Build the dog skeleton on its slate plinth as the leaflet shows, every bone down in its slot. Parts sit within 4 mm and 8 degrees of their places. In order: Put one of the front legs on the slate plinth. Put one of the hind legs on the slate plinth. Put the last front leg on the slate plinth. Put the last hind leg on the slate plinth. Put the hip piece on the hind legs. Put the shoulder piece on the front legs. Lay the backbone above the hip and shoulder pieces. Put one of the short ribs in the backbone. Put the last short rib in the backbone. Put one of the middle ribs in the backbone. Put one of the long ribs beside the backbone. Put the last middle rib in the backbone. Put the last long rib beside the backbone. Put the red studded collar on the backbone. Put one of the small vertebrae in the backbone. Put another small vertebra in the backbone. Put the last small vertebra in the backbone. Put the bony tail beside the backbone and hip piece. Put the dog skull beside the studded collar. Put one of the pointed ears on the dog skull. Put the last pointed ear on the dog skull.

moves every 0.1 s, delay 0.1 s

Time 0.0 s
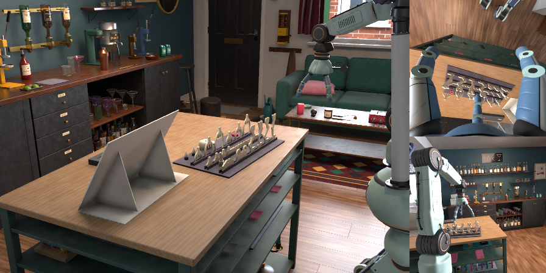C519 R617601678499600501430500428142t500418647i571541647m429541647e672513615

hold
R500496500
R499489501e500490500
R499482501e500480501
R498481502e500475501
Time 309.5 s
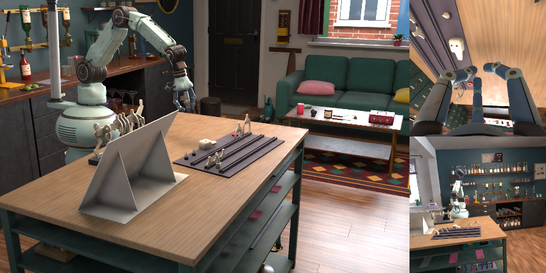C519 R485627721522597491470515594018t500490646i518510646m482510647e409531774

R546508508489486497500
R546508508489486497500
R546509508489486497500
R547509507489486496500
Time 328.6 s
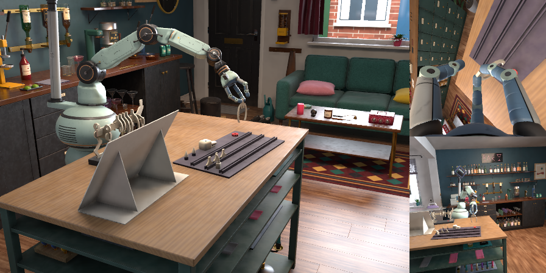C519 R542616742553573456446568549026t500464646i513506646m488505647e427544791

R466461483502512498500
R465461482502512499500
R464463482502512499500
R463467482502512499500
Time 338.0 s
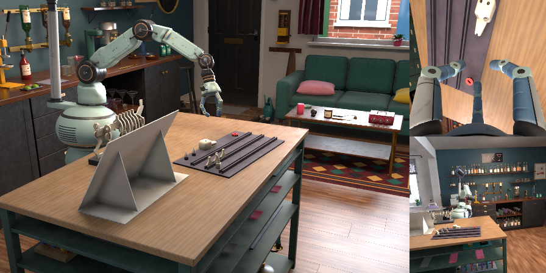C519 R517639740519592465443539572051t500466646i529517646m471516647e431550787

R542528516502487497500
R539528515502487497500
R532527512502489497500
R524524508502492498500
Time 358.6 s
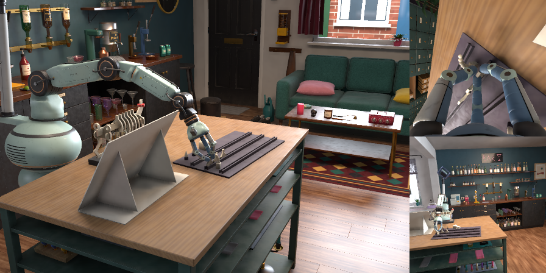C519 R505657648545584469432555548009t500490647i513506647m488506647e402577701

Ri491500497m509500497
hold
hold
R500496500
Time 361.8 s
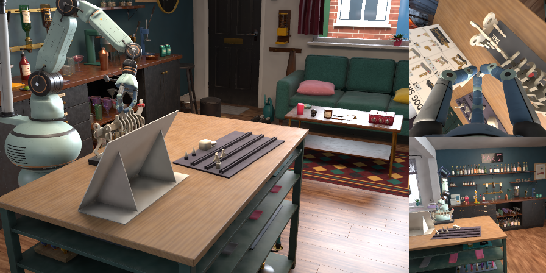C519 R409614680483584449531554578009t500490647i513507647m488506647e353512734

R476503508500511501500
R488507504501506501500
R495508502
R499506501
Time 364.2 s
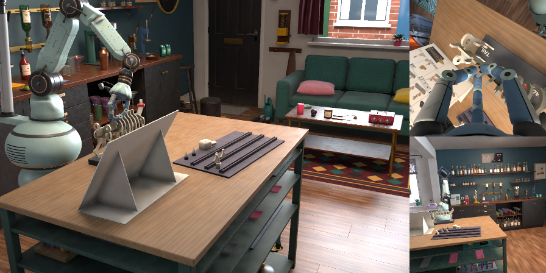C519 R403625683475582448537558573009t500490647i513507647m488506647e358515734

hold
Ri505503500m495503500
Ri502502500m497502500
Ri501501500m499501500
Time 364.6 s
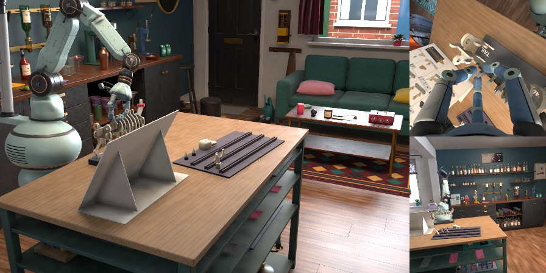C519 R403625683475582448537558573018t500490647i518510647m483510647e358515734

hold
hold
hold
R500496500
R500491500
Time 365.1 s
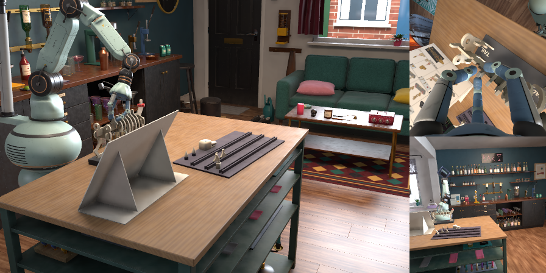C519 R403625683475582448537558573019t500490647i519510647m482510647e358515734

R502485499
R506482499500498500500
R515486497500494500500
R526494494500490500500
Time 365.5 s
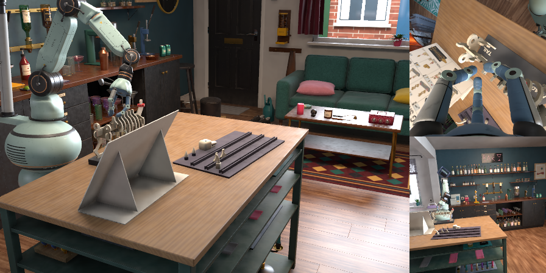C519 R405619682476582448536557574019t500490647i519510647m482510647e355513734

R537504492500486501500
R545511491500483501500
R548514490501481500500
R548514489501481499500
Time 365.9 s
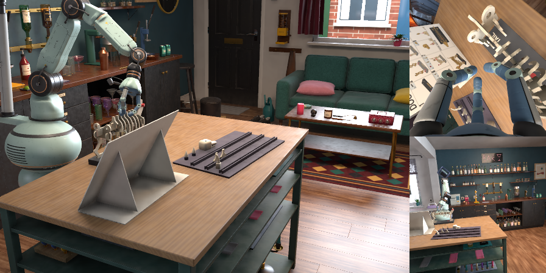C519 R421621678486582444518558580018t500490647i519510647m482510647e364518732

R549515489500481499500
R549515489500481500500
R549515490501480500500
R549514489501480499500
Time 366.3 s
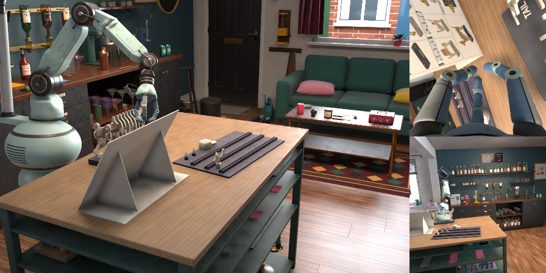C519 R440626674500582443498557582018t500490647i519510647m482510647e373524729

R549514489500481499500
R549515489500481499500
R549515489501480499500
R549515489501480499500
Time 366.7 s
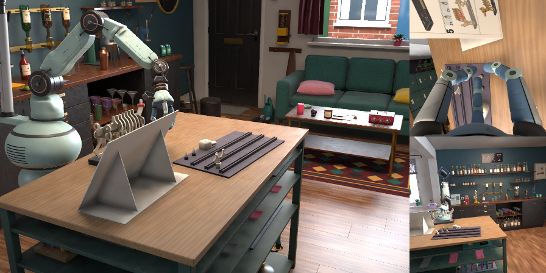C519 R464633669517583447472556578018t500490647i519510647m482510647e385536723

R549514489500481499500
R549514489500481499500
R549514489501481499500
R549515488501481499500
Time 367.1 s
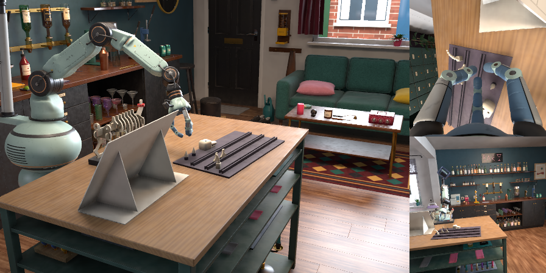C519 R486639664531583454452555568018t500490647i519510647m482510647e394549717

R548515488501481499500
R546516489501482499500
R538517491500485499500
R529518493500489499500
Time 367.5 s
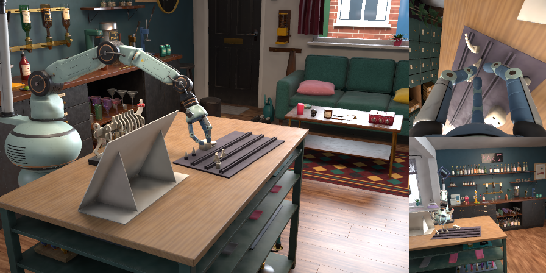C519 R506645660541584465435554554018t500490647i519510647m482510647e402571709

R517514496500493499500
R507511499
R502505500
hold
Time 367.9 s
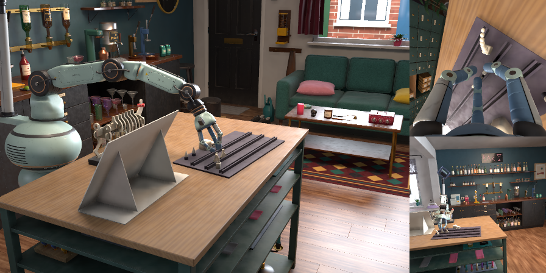C519 R512651658545584468431555548018t500490647i519510647m482510647e404580707

hold
hold
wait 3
R501503500
R501507501
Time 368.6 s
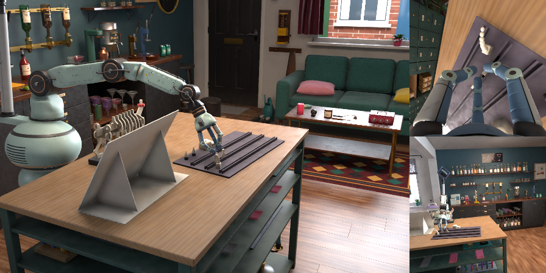C519 R512651658545583468432555548018t500490647i519510647m482510647e404581707

R500512501
R500514500
R500512500
R501506500
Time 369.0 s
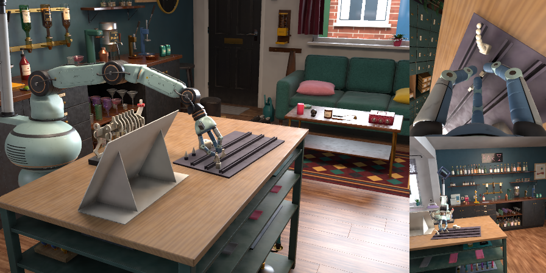C519 R512655659545584468431555548018t500490647i519510647m482510647e405583707

R500502500
hold
hold
Ri495497500m505497500
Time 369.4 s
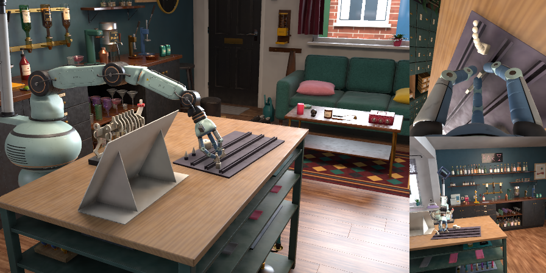C519 R513657659545583468432555548018t500490647i519510647m482510647e405584707

hold
Ri494497500m506497500
hold
hold
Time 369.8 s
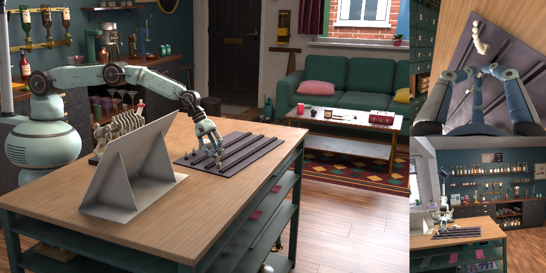C519 R513657659545583468432555548011t500490647i514508647m487508647e405584707

Ri496498499m503499499
Ri494498498m504498498
Ri492497497m505498497
Ri491497496m506498497
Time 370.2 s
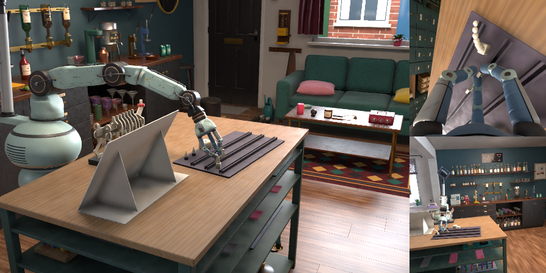C519 R513657659545584468432555548009t500490647i512506647m487506647e405584707

Rm507499497
Ri492499496m508500496
hold
R500499500
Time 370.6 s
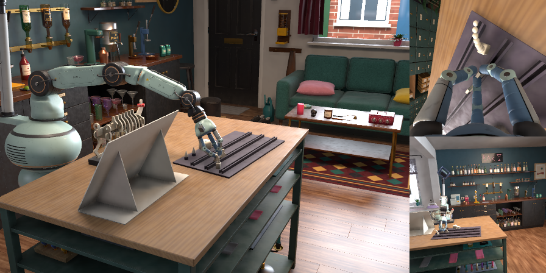C519 R513657659545584468432555548009t500490647i512506646m487506646e405584707

R500496500
R500492500
R500485500
R499478501
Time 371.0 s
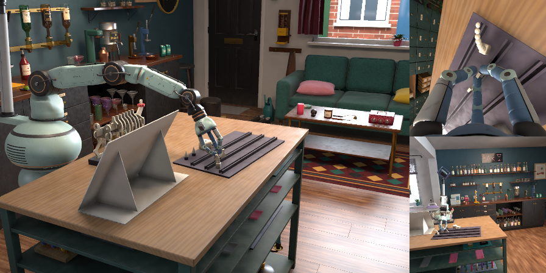C519 R513655659545583468432555548009t500490647i512506646m487506646e405583707

R493476502500502500500
R485476503500506500500
R473477505500510500500
R462481507500514500500
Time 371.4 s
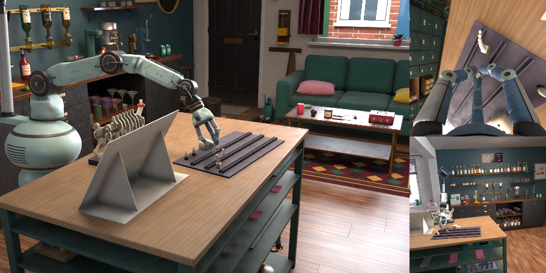C519 R508644659544583466435555552009t500490647i512506646m487506646e403572709

R455483508500516500500
R453485508500518500500
R452485508501519501500
R451486508501519501500
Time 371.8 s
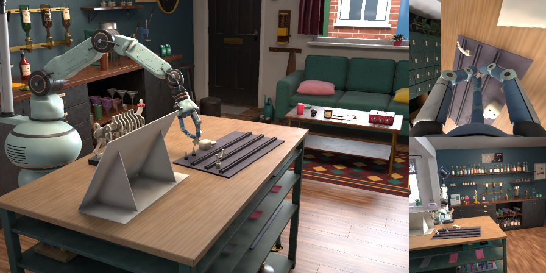C519 R486637663533583456452555568009t500490647i512506646m487506646e392546717

R451486508500518501500
R451485509500518501500
R451485509500519501500
R452485508500519501500
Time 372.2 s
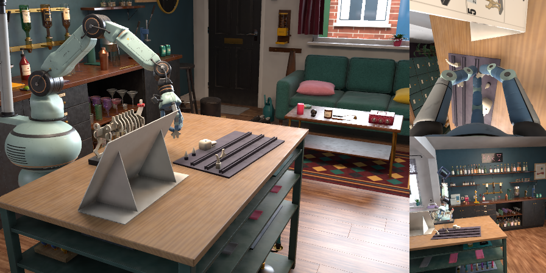C519 R467631667523583450469555577009t500490647i512506646m487506646e384535722

R453486507500519501500
R452486507500519501500
R452486508500519501500
R451485508500519501500
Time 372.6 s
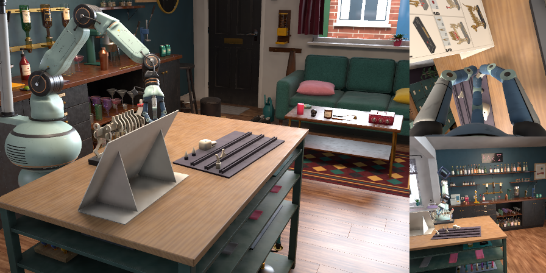C519 R443624670507583445494555583009t500490647i512506646m487506646e371523727

R452485508500519501500
R452485508500519501500
R452485508501519501500
R452486507501519501500
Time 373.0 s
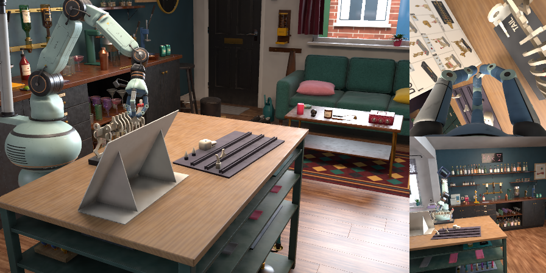C519 R422618674492584446517554582009t500490647i512506646m487506646e360515731

R454487507500518501500
R457490507500517501500
R466497505500514501500
R476504503500510501500
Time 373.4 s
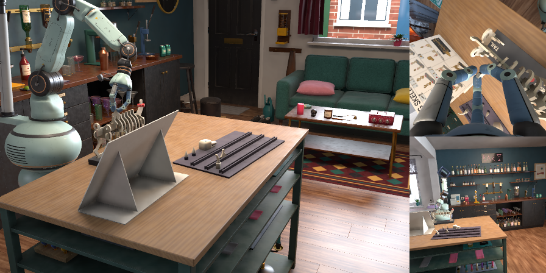C519 R405614677481584449534554577009t500490647i512506646m487506646e352512733

R488508502
R496508501501502500500
R499505500
hold
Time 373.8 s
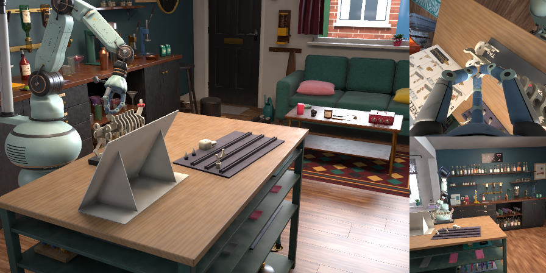C519 R400617678477584451539554574009t500490647i512506646m487506646e350511733

hold
hold
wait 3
R500503500498502501500
R500505500497504501500
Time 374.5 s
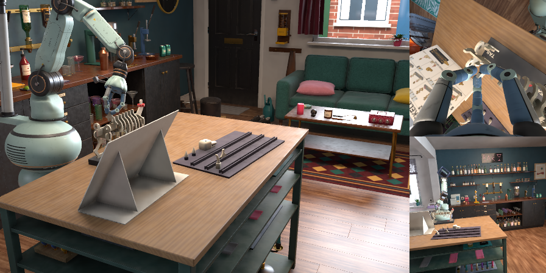C519 R400617677476584451540555573009t500490647i512506646m487506646e351511733

R501507500
R500508500
R499509500
R500509500
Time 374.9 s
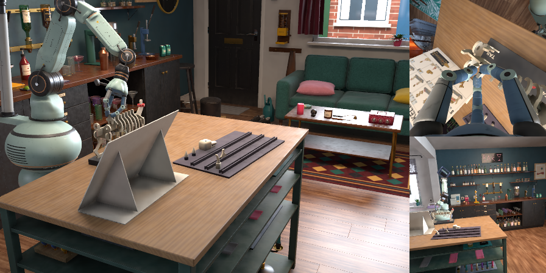C519 R400621677474583450541556572009t500490647i512506646m487506646e354513732

R500510500
R500511500
R500508500
R500505500
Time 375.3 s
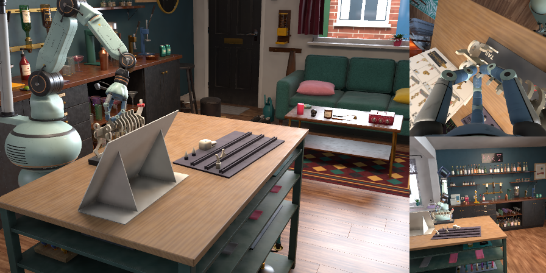C519 R400625677474583450541556572009t500490647i512506646m487506646e357514731

hold
hold
Ri500502501m502501501
Ri500503501m504501501
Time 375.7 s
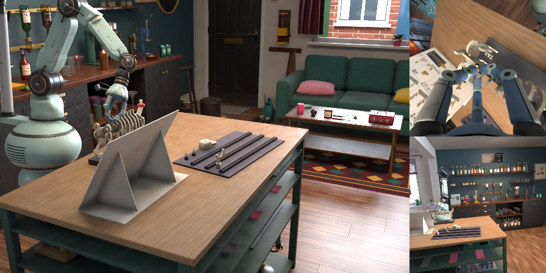C519 R400625678474583450541556572009t500490647i512506646m487506646e357514731

Ri504504500m497504501
Rm496504500
Ri504504500
Ri505503499m495502499
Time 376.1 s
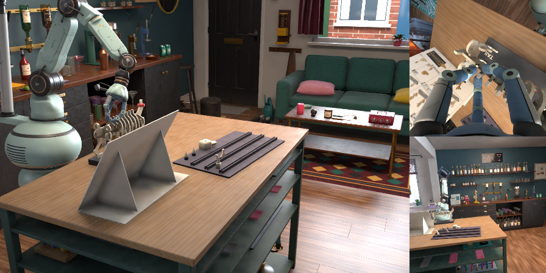C519 R400625677474583450541556572015t500490647i516509647m484510647e357514731

Ri503501500m497501499
Rm499500500
hold
hold
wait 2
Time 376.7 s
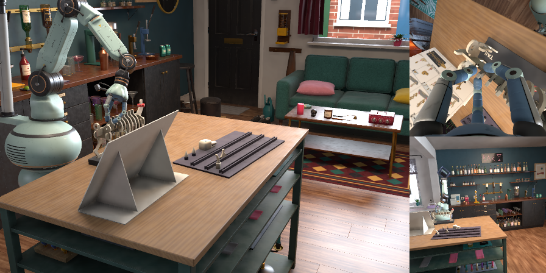C519 R400625677474583450541556572019t500490647i519510646m482510647e357514731

R500496500
R500491500
R502485500
R505482500500498500500
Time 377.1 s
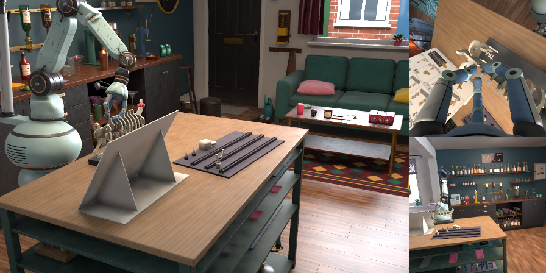C519 R400622678474583450541556572019t500490647i519510647m482510647e355513732

R515486499500495500500
R525493499499491500500
R537502498498487500500
R546509497498483500500
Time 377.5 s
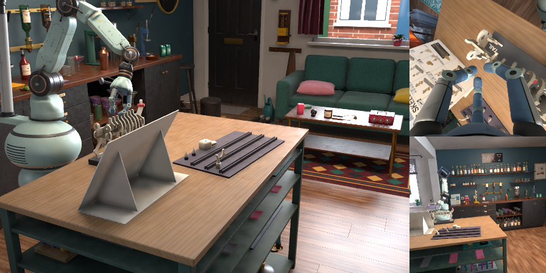C519 R410618677481582446532557576019t500490647i519510646m482510647e357514732

R550513497498482500500
R550513498498482499500
R549513498498482499500
R549513497498482499500
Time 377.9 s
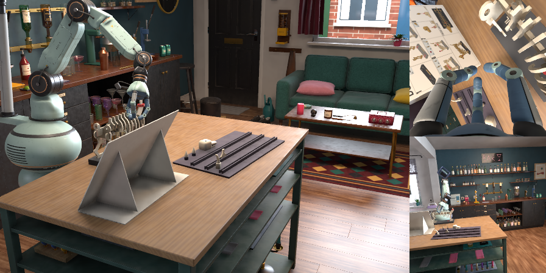C519 R430623676494581441514559579019t500490647i519510646m482510647e366519732

R548513497498482499500
R547513497498482499500
R547513497498482499500
R547513497498483499500
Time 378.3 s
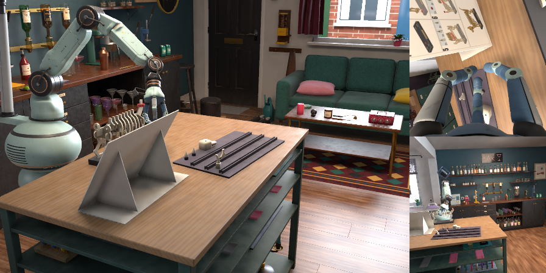C519 R453629674511579439491562578019t500490647i519510646m482510647e379528730

R547513497498483499500
R547513497499482499500
R548513496499482499500
R548513496498482499500
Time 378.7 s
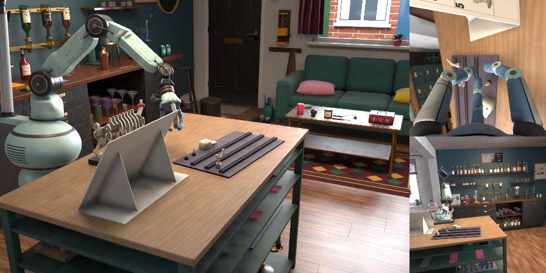C519 R474634673527577442472563572019t500490647i519510646m482510647e388538727

R548513496498482499500
R550513496498482499500
R550513496498482499500
R551514496498481499500
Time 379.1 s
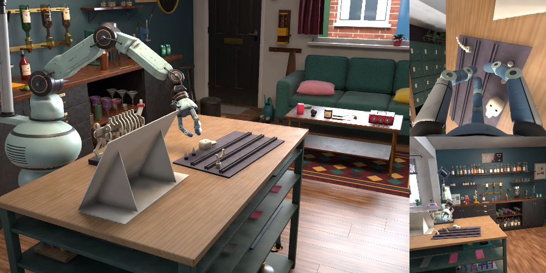C519 R496640671541576449454565560019t500490647i519510646m482510647e396551723

R549514496499481498500
R546515496499483498500
R538515496498486499500
R528516497499489499500
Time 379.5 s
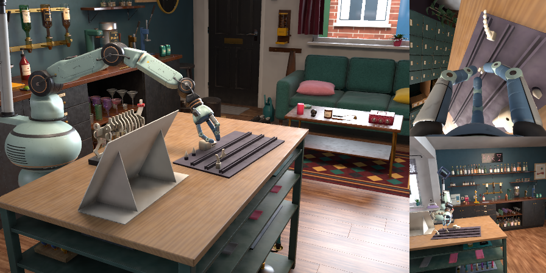C519 R515646670552574458442567546019t500490647i519510646m482510647e404569717

R516514498
R507510499500497499500
R502505500
hold
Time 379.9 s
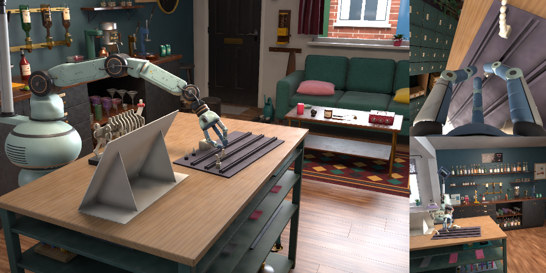C519 R520650669555574461439567542019t500490647i519510646m482510647e406576715

hold
hold
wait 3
R500503500
R500507501
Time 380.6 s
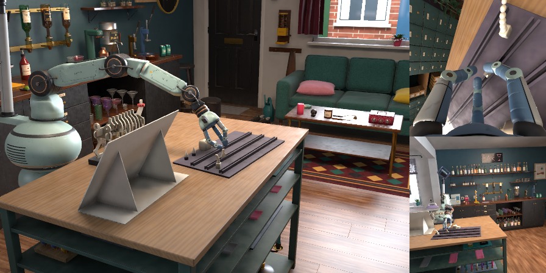C519 R520651669556574462440568542019t500490647i519510646m482510647e406577715

R500513501
R500515501501500500500
R501511500
R501506500
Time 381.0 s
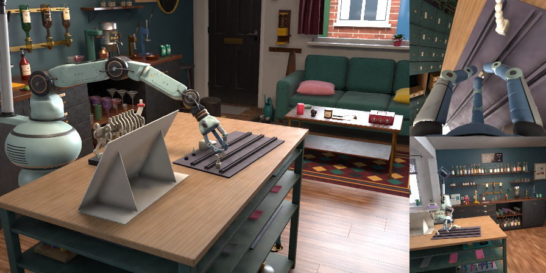C519 R520656670555574462439567543019t500490647i519510646m482510647e406580715

R500503500
hold
hold
Ri495498501m505497500
hold
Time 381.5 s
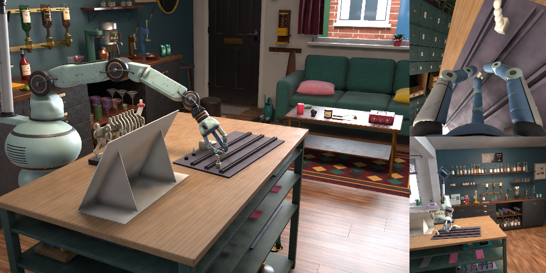C519 R520657670556574462440567543018t500490647i518510647m483510647e407580715

Ri495497500m506497500
Ri496497499
Ri497498499
Ri495498499m503499499
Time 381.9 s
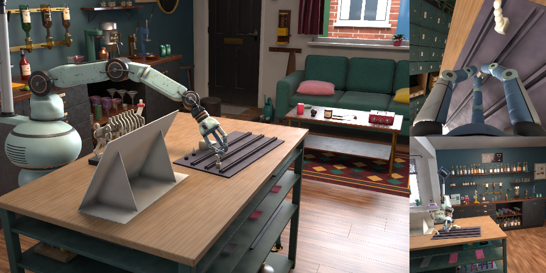C519 R520657670556574462440567543011t500490647i514507647m487507647e407580715

Ri494498498m504498498
Ri492498498
Ri492498497m506498497
Ri491498497m507499497
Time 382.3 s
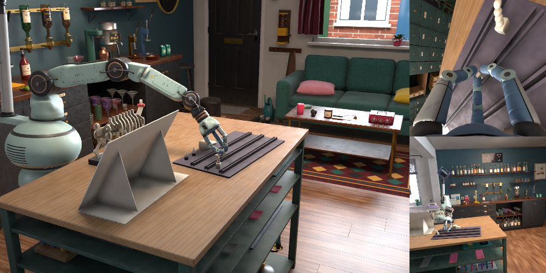C519 R520657670556574462440567543009t500490647i512506647m487506647e407580715

Ri492499496m509500496
hold
hold
R500496500
